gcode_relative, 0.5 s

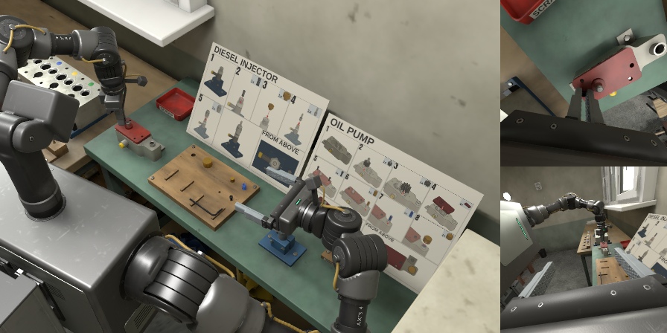R 382 -235 295, 11 99 -7, 99 -11 3, 110. L 595 353 74, 0 0 -100, -85 -53 0, 9. Camera -276 -589 1191, 59 33 -74, 48 -88 -1

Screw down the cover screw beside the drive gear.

T2 G91 G1 X0.1 Y0.3 Z-0.3 A0.0 B0.0 C-52.3 S0.3
